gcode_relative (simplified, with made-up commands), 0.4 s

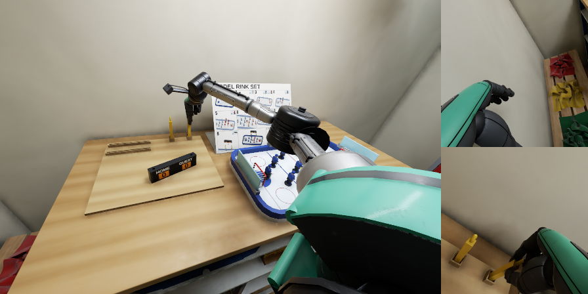R 675 -474 105, 4 -2 -100, 89 -46 5, 0, tips 15 36 124, 16 59 125, 7 43 72, -10 40 64, -21 39 58. L 314 463 233, 0 0 -100, -100 0 0, 96, tips 15 12 123, 21 -106 124, 4 -106 125, -13 -107 122, -28 -104 102. Base. Head -46 29. Camera 127 -65 438, 54 -63 -56, -71 -70 10

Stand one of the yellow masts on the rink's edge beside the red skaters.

T1 G91 G1 X-2.1 Y-2.7 Z72.9 A0.0 B0.1 C-0.5 S0.0
T1 M100 (middle) 0.1 0.2 -3.5
T1 M100 (ring) 0.1 -0.1 -3.5
T1 M100 (little) 0.3 0.0 -2.9
